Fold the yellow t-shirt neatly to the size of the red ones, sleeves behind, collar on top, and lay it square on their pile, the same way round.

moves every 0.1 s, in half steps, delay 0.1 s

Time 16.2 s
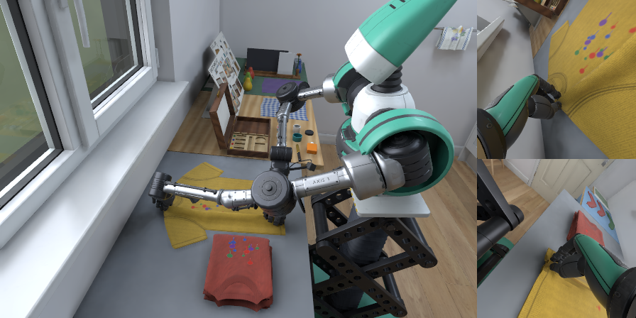C534 R541687445499600498490498401000t515539625i522551626m504550626r487547621l473549610e557623550 L446687454475597506490504401000t515454622i524444627m504458623r488453622l472451610e527622397

R503470508 L501470502
R503470508502498499500 L504472502
R502470506 L501470502500498500500
R503472508502498499500 L503472501
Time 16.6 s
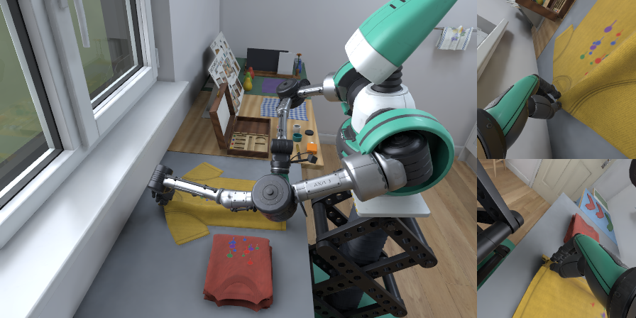C534 R542681446500600499491499400000t515539625i522551626m504550626r487547621l473549610e557620552 L446681454475597506491504400000t515454622i524444627m504458623r488453622l472451610e527622393

R503474508 L503472501
R502476506 L501476502
R502478503 L501478502499498498500
R502482503500498500500 L501482502
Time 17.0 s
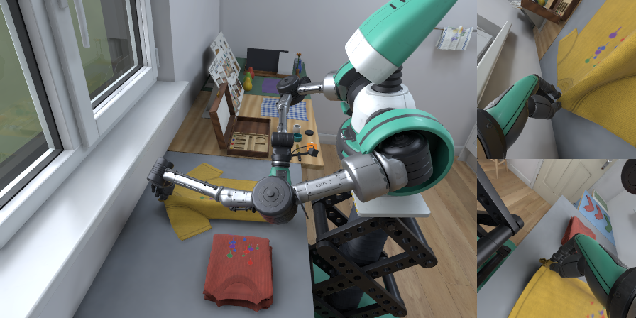C534 R542676447500600500492500400000t515539625i522551626m504550626r487547621l473549610e557618553 L446676455475597505492503400000t515454622i524444627m504458623r488453622l472451610e526621391

R501488502 Lt504473485
L500496500
R500500500
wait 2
R501492504503498501500 L499492498501498502500
